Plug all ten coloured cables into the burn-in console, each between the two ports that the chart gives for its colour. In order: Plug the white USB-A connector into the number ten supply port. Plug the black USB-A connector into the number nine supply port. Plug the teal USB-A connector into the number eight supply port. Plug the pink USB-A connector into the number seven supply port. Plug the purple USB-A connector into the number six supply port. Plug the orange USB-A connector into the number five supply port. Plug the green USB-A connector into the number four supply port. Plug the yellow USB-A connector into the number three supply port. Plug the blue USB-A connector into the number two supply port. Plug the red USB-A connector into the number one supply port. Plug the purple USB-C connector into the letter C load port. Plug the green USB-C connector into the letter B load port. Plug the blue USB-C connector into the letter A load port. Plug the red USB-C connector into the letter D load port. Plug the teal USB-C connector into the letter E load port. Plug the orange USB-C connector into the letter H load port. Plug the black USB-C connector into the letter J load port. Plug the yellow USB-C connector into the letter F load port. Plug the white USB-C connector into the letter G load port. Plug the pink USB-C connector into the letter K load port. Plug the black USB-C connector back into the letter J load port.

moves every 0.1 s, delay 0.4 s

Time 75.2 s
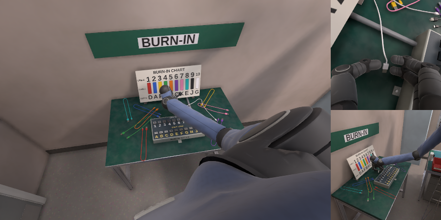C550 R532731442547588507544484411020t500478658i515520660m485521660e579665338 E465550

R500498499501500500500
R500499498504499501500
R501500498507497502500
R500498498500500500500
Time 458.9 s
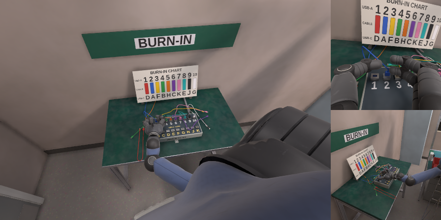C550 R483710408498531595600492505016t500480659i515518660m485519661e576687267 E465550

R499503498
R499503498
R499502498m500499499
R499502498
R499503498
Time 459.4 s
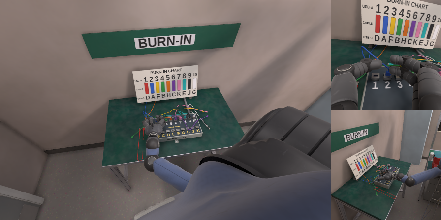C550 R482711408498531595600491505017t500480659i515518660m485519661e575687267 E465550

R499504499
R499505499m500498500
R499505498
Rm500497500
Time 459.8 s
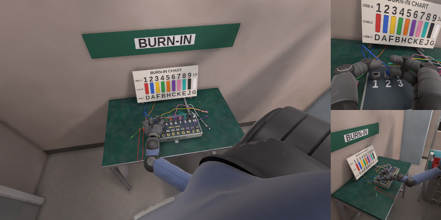C550 R482712408498531595599491505017t500480659i515518660m485520660e575687267 E465550

hold
Rm500496500
hold
R499503499
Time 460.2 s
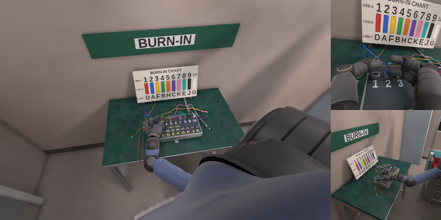C550 R482712408498531595599491505017t500480659i515518660m485520660e574688267 E465550

R499500499
R501496498m500496501
R503493497m500496500
R503492497e508498502
R502495497e506499503
Rm500501500
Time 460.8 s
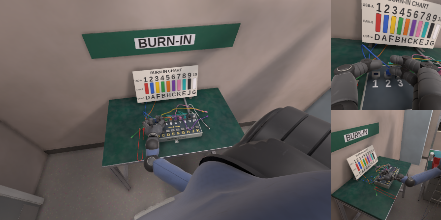C550 R482711408498531595599491505016t500480659i515518660m485519660e575688266 E465550

Rm500502500
R499498499
Rm500502500
R500498498t500498500i500502500m500503500
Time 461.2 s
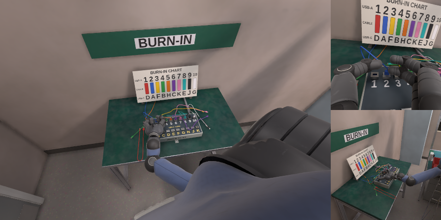C550 R483710407498531595599491505015t500480659i515518660m485516660e577687266 E465550

R500494495
R500489490
R500480483501499499500
R500470477504497496500
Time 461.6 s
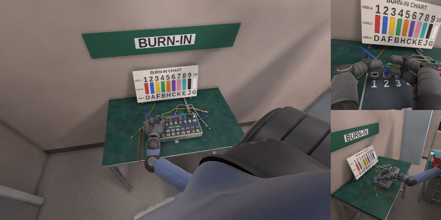C550 R483709407498531595600492505017t500480659i515519660m485519660e576687266 E465550

R500461470508494491500e519494489
R497456465513491485500e527492492
R491455463517488477500e530491498
R484460462518486469500e531490504
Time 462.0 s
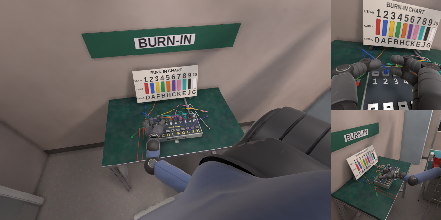C550 R483702401496529596599489507020t500478659i515520660m485520660e579687262 E465550

R478471461514484463500e529490507
R475483461508482460500
R477495465501481459500
R480505470495481459500
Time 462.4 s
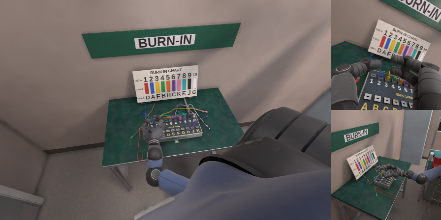C550 R479683386486512598588456518020t500478659i515520660m485520660e590683260 E465550

R485515478490480460500e510497517
R489520486486478462500
R493522492484476463500
R494523495483474464500
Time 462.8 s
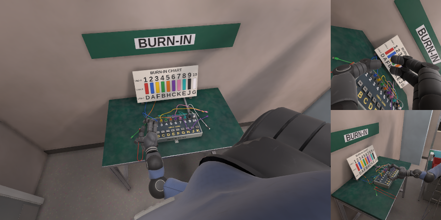C550 R469681371470524592540415535020t500478659i515520660m485520660e597681262 E465550

R495523497483472466500e492499552
R495522497482472469500e492497556
R496518498484475474500e483504520
R498514499487478479500e468513483
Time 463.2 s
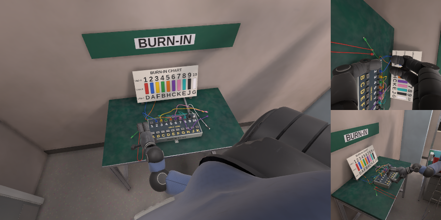C550 R466692367464560572477420555020t500478659i515520660m485520660e596681273 E465550

R499512498489480482500
R496515496487478482500
R495521498486473480500
R496528500485469480500
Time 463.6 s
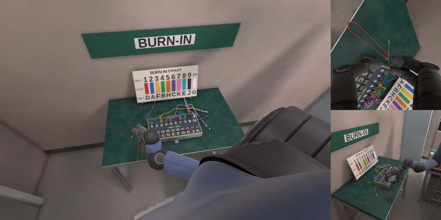C550 R465701365472585544431450552020t500478659i515521660m485520660e591681286 E465550

R496533502485467481500
R497535501487470484500
R499533500491478489500
R499527498495487494500
